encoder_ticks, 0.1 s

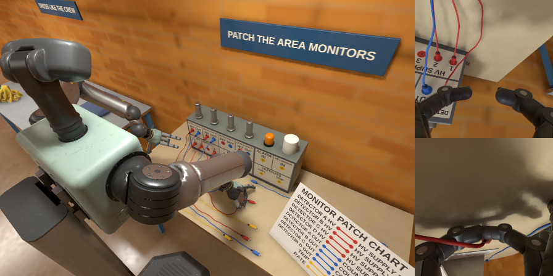R joints 62 10 -121 63 -69 -40 145, 515 -237 9, 27 -52 -81, 96 25 15, 0, tips 0 -10 128, 23 85 142, 0 2 130, -23 83 143. L joints 84 58 -119 126 -48 -56 70, 486 282 212, 56 12 -82, -27 96 -5, 27, tips 0 23 129, 23 -100 131, 0 -22 130, -23 -103 129. Torso joints 926. Base. Camera -71 -537 1071, 55 49 -68, 59 -80 -9
2757,2164,669,2770,1267,1596,3696,0,0,-10,128,23,85,142,0,2,130,-23,83,143,3000,2707,696,3481,1498,1416,2849,27,0,23,129,23,-100,131,0,-22,130,-23,-103,129,926,0,0,2048

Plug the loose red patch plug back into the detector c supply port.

2751,2153,668,2746,1265,1611,3679,25,0,-23,130,23,99,132,0,21,131,-23,98,133,3000,2708,696,3482,1496,1415,2851,27,0,24,129,23,-104,128,0,-22,131,-23,-103,129,926,0,0,2048
